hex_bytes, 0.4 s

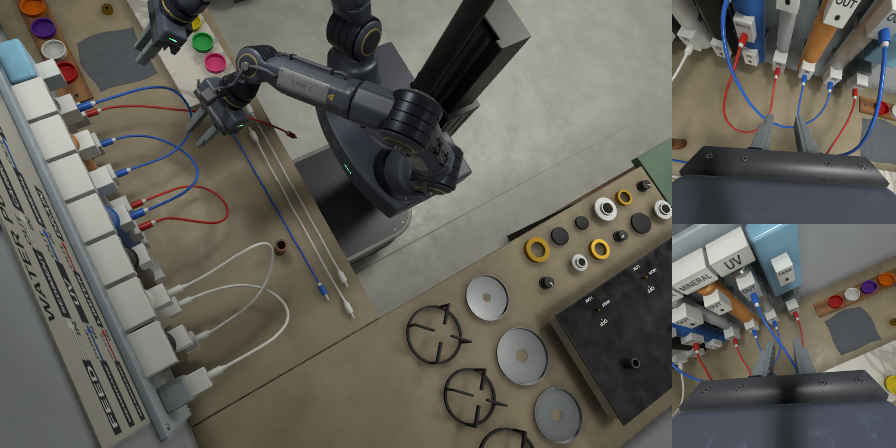R -227 899 604, -58 78 -24, -21 14 97, 26. L -118 989 476, -55 77 -33, -60 -9 80, 29. Base. Camera 2087, 18 94 28, 98 -18 0

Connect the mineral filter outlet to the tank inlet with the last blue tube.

4E694E7245B7859A2CC4A64E39F791A66839581BB9806800800
